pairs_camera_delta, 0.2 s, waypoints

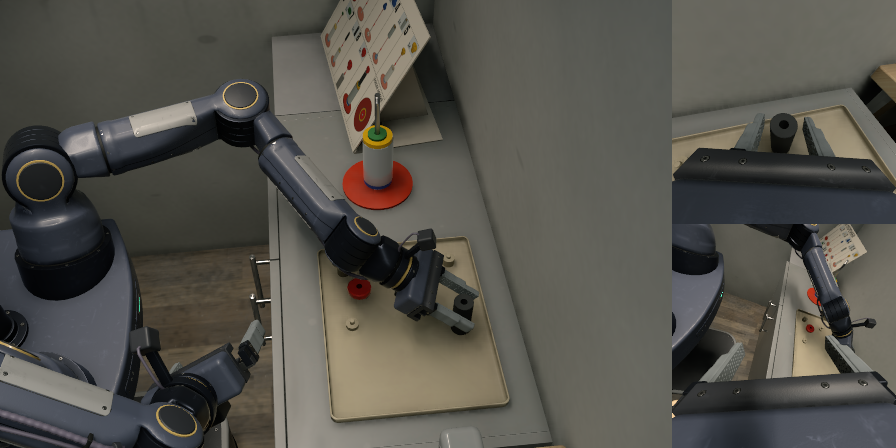R -150 161 931, 9 -25 96, 85 -48 -21, 110. L 213 138 1202, 84 48 25, -24 74 -63, 52. Base. Camera 1074, -4 -65 -76

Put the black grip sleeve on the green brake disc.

R: position x=+0 y=+0 z=+0 rotation rx=+0.0 ry=+0.1 rz=-0.1 | L: position x=+0 y=-1 z=+0 rotation rx=+0.1 ry=+0.0 rz=+0.0 grip=-35 | base forward=+0 left=+0 turn_left=+0.0
